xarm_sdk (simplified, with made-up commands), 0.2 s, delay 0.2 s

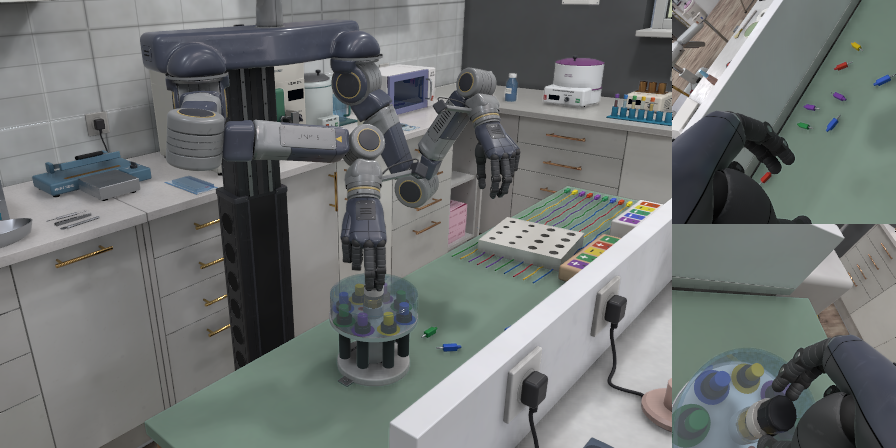R 538 -114 186, -1 0 -100, 80 -60 0, 40, tips 15 19 124, 24 74 126, 6 74 126, -10 40 66, -21 39 60. L 462 281 247, 0 0 -100, -94 35 0, 46, tips 15 -16 125, 24 -77 126, 6 -77 126, -10 -40 66, -21 -39 60. Base. Camera 1278 -729 677, -75 54 -38, 59 80 -2
right.set_servo_cartesian([538.4, -114.1, 186.4, -179.8, 0.2, 53.0])
right.set_gripper_position(350)
right.move_thumb(15.3, 19.4, 124.3)
right.move_index(23.7, 73.8, 125.7)
right.move_middle(6.0, 74.0, 125.5)
right.move_ring(-9.9, 40.4, 66.1)
right.move_little(-21.5, 38.8, 59.5)
left.set_servo_cartesian([461.6, 281.1, 247.0, -179.9, 0.1, -110.2])
left.set_gripper_position(411)
left.move_thumb(14.9, -16.1, 124.7)
left.move_index(23.8, -77.4, 125.5)
left.move_middle(6.2, -77.4, 125.6)
left.move_ring(-9.8, -40.3, 66.1)
left.move_little(-20.9, -38.8, 59.7)
base.move(0.0, 0.0, 0.0)

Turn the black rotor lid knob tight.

right.set_servo_cartesian([538.3, -114.8, 186.9, -179.9, 0.1, 99.4])
right.set_gripper_position(346)
right.move_thumb(15.0, 19.1, 124.3)
right.move_index(23.4, 74.5, 125.7)
right.move_middle(6.0, 74.1, 125.5)
right.move_ring(-9.9, 40.6, 65.8)
right.move_little(-21.3, 38.8, 59.5)
left.set_servo_cartesian([461.7, 280.3, 247.1, -179.9, 0.3, -110.2])
left.set_gripper_position(413)
left.move_thumb(15.1, -16.2, 124.9)
left.move_index(23.8, -76.9, 125.6)
left.move_ring(-9.9, -40.4, 65.2)
left.move_little(-20.6, -38.6, 59.7)
base.move(-0.1, -0.1, 0.0)
